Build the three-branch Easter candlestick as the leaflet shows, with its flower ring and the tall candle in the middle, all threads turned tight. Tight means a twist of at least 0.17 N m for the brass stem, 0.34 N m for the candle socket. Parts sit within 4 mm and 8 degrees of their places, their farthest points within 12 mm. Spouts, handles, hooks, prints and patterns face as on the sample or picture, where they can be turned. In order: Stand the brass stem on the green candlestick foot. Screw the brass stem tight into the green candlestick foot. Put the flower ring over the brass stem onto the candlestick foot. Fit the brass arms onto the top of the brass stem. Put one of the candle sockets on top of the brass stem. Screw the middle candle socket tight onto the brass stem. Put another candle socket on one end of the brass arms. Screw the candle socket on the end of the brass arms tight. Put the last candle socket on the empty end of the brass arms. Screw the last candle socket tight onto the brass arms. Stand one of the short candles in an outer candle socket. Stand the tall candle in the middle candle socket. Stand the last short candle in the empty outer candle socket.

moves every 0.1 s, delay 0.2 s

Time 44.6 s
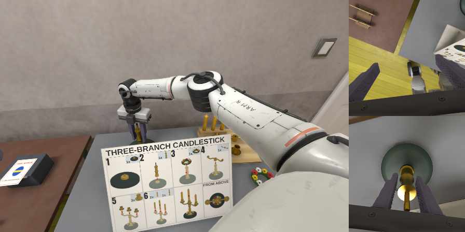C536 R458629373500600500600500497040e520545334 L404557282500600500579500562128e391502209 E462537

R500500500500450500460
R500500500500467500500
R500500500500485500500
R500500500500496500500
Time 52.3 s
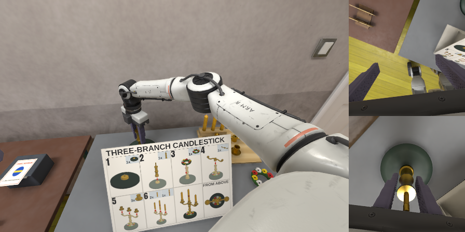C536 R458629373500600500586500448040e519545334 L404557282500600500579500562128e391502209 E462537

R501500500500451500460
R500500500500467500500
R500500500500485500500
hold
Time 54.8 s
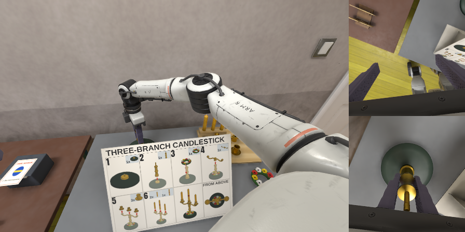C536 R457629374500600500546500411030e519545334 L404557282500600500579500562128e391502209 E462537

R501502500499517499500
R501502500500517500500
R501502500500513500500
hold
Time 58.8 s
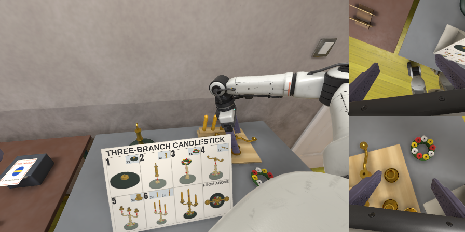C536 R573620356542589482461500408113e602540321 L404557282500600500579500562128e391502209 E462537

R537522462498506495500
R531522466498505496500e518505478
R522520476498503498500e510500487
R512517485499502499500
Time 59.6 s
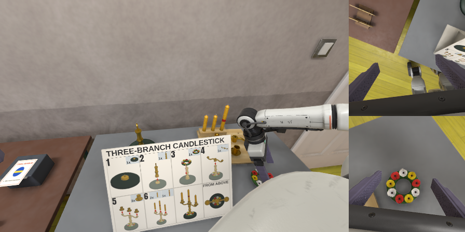C536 R596636333547584472450500414113e614545307 L404558282500600500579500562128e391502209 E462537

R500501501
R499506503
R498512504
R498518503
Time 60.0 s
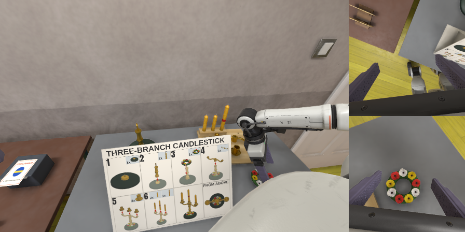C536 R596637333547584472450500414113e613545308 L404558282500600500579500562128e391502209 E462537

R500523501
R500521501
R500515500
R499508500
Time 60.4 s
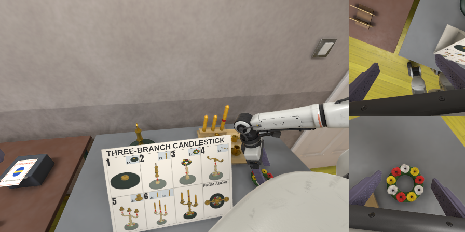C536 R595645334547583472450500414113e608544314 L404558282500600500579500562128e391502209 E462537

hold
R500500500
R500499500500499500476
hold
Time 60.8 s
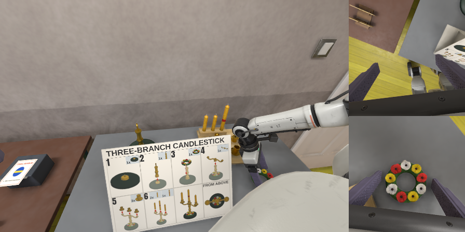C536 R595648334547584472450500414113e607544315 L404558282500600500579500562128e391502209 E462537

R500500500
hold
hold
hold
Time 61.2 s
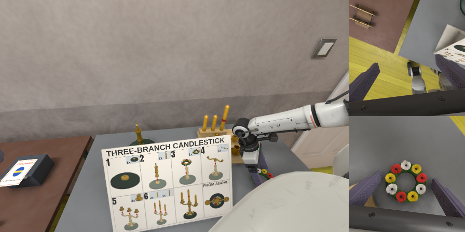C536 R595648334547584473450500413099e607544315 L404558282500600500579500562128e391502209 E462537

hold
R500500500500501500495
hold
hold
hold
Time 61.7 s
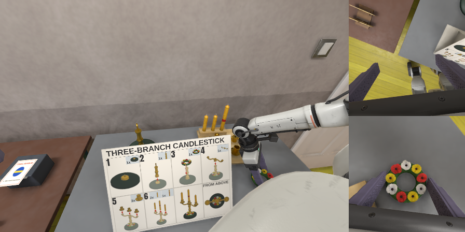C536 R595648334547584472450500414093e607544315 L404558282500600500579500562128e391502209 E462537

hold
R500498500
R500493500
R500487500
R500484500
R500484500
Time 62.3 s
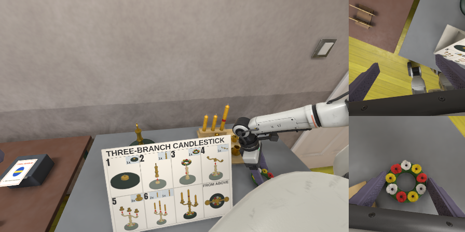C536 R595646334547584472450500414093e609544313 L404558282500600500579500562128e391502209 E462537

R500490500
hold
hold
hold
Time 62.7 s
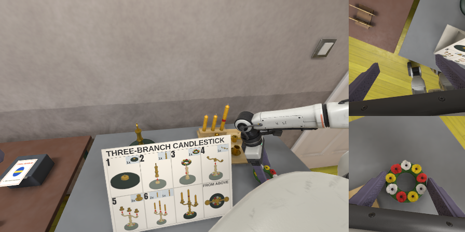C536 R595641334547584472450500414093e611544311 L404558282500600500579500562128e391502209 E462537

R498491504501500500500
R493481510502502500500
R482476520504507501500
R472475530507511501500
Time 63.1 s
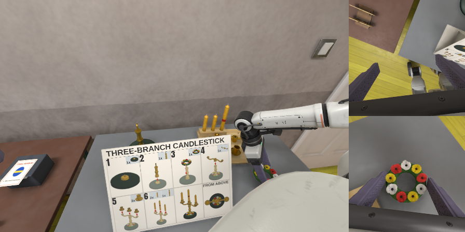C536 R594638336547584473449501414093e611544310 L404558282500600500579500562128e391502209 E462537

R464476537511516502500
R458477538513522503500
R454478537515528504500
R451479536516532505500
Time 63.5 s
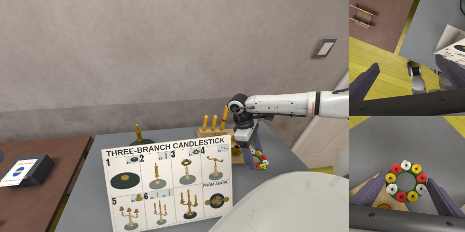C536 R581627349539589475432509427093e605542318 L404558282500600500579500562128e391502209 E462537

R448480533515534506500
R446480531514535507500
R445481528512535508500
R443481525510536508500
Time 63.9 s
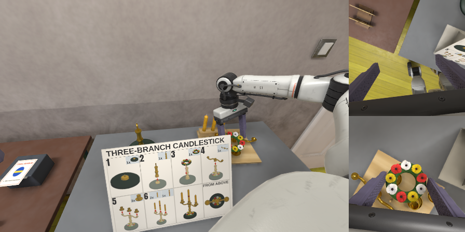C536 R559618365521596481405515471093e596539326 L404558282500600500579500562128e391502209 E462537

R441482522508537509500
R440482520506537510500e478491512
R440483516504536510500
R439483513502536511500
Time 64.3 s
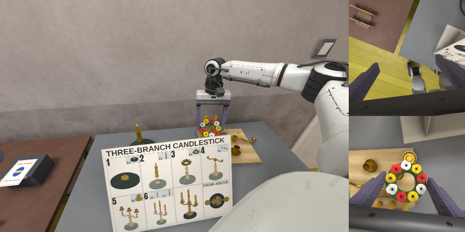C536 R533609375499599489404502527093e586536331 L404558282500600500579500562128e391502209 E462537

R437484509500537512500
R437485506498537512500
R436486502496536513500
R436486499495535514500
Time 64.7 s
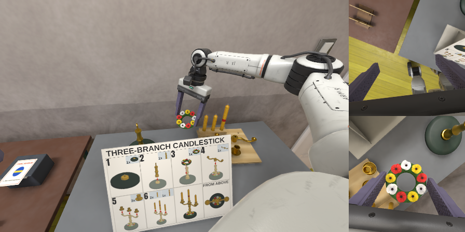C536 R505601380479598497434488574093e576534335 L404558282500600500579500562128e391502209 E462537

R437488495493534515500
R437491492492532515500e480494505
R442495489491527513500e480494504
R450499488492522511500e482497503
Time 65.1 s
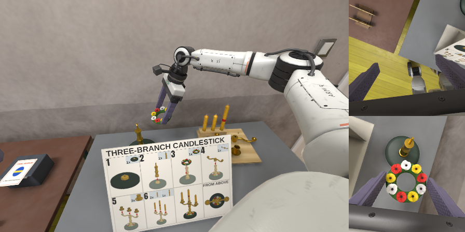C536 R477596379459591504484488598093e568532338 L404558282500600500579500562128e391502209 E462537

R465505490494516509500e486501503
R479508493496510506500
R491506496497505503500
R498503499
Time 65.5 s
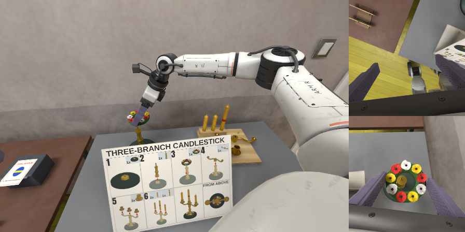C536 R457596375448585509515499599093e561532339 L404558282500600500579500562128e391502209 E462537

hold
hold
R500506500501500500500
R500513500
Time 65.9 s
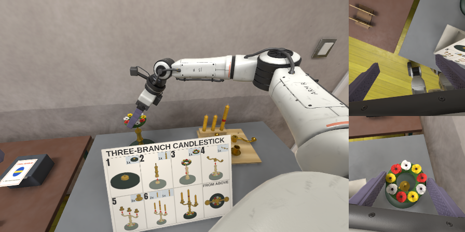C536 R456598374447584509517501598093e561532339 L404558282500600500579500562128e391502209 E462537

R501521500
R500527500
R500533500
R500537500
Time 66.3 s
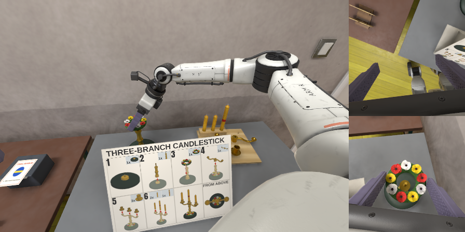C536 R456605374447584509517500598093e560536340 L404558282500600500579500562128e391502209 E462537

R500540500
R500541499
R501540500
R501539500
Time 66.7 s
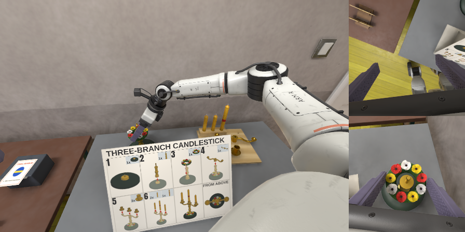C536 R456621374447584509517500598093e558543340 L404558282500600500579500562128e391502209 E462537

R500533500
R500527500
R500519500
R500513500
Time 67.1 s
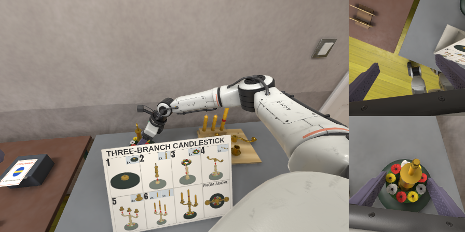C536 R456637374446584509517500598093e554551340 L404558282500600500579500562128e391502209 E462537

R500506500
hold
hold
R500500500
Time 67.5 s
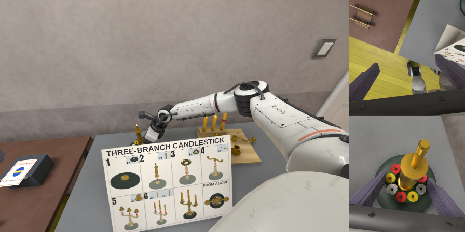C536 R456642374446584510518500598093e554553339 L404558282500600500579500562128e391502209 E462537

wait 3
R499501500500500500521
hold
hold
R499502500
hold
hold
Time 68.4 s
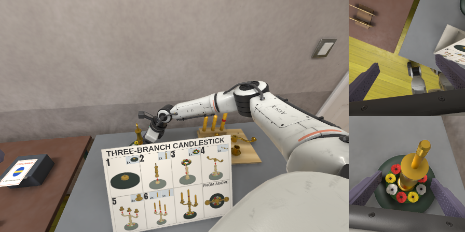C536 R456642374447584510518500598114e554553339 L404558282500600500579500562128e391502209 E462537

hold
hold
R506490499
R513479498500500500460
R522468497500500500460
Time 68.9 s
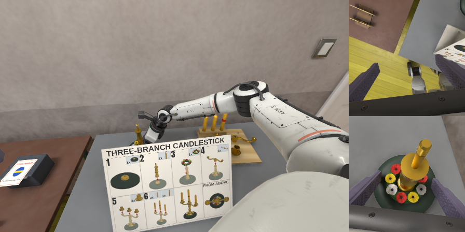C536 R457641373446584510517500598114e555552339 L404558282500600500579500562128e391502209 E462537

R529460497499500500460
R538458500499500499460
R545460503499500498462
R551464506499500497500
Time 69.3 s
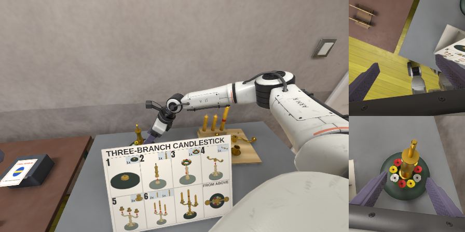C536 R470624373447584510518500598070e570543338 L404558282500600500579500562128e391502209 E462537

R553466507499500496500
R555468508498500494500
R556470508498500493500
R557472509498500492500
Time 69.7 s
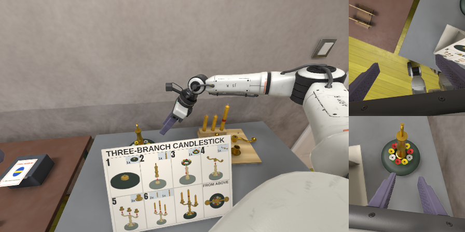C536 R493609376452587509518500598050e588539330 L404558282500600500579500562128e391502209 E462537

R558474509498500492500
R560476510498501492500
R561478510498501492500
R561481511498500491500
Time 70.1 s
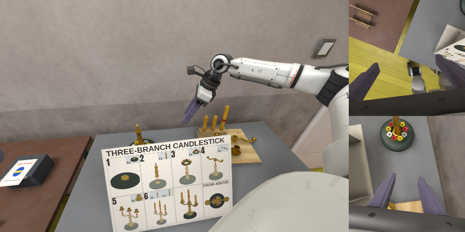C536 R518597380462592508519500598050e599538323 L404558282500600500579500562128e391502209 E462537

R562483511498500491500
R563488511498501492500
R565494511498501492500
R564503511498501492500
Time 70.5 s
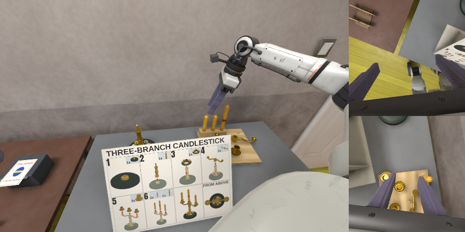C536 R545590384473596505520500598050e604539319 L404558282500600500579500562128e391502209 E462537

R561514511498501491500
R553529509498501491500
R544543507499500492500
R530554505499500492500
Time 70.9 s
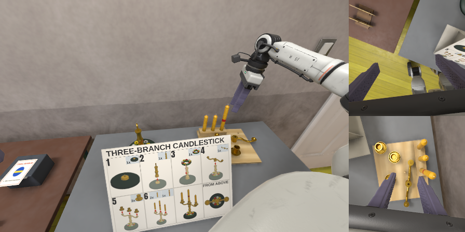C536 R571596389485599503521501598050e606540317 L404558282500600500579500562128e391502209 E462537

R517559503499501492500
R507557501499501493500
R503551500499501495500e490501510 Le500500500
R501540500500500496500
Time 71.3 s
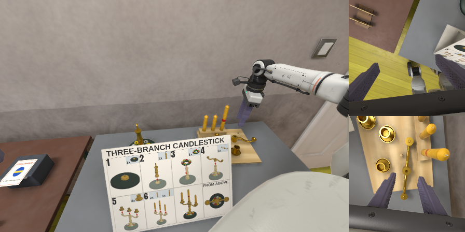C536 R580621390496600500522501598050e604542319 L404558282500600500579500562128e391502209 E462537

R500526500
R501514498500500499500
hold
hold
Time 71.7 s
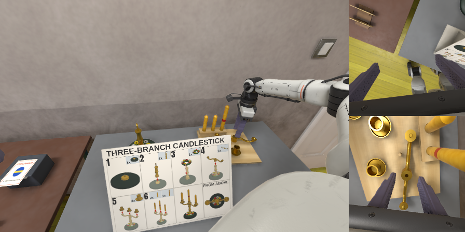C536 R581634390500600500522500598050e601542322 L404558282500600500579500562128e391502209 E462537

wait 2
R500506500500497500500
R500514500500494500500
R500521500
R500525500
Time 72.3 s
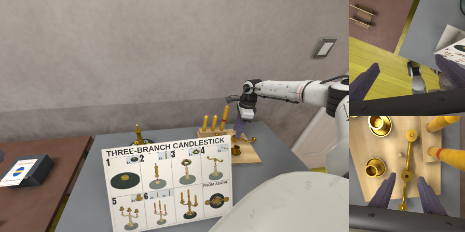C536 R581637390500600500518500598050e600543322 L404558282500600500579500562128e391502209 E462537

R500522500
R500515500
R500508500
hold
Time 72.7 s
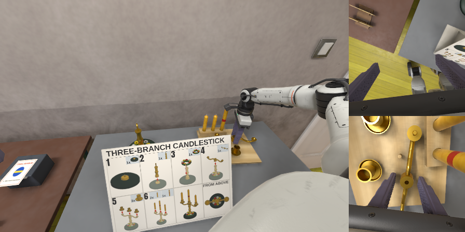C536 R581646390500600500517500599050e597545325 L404558282500600500579500562128e391502209 E462537

hold
R500499500500500500460
R500500500500500500460
R500500500500500500460
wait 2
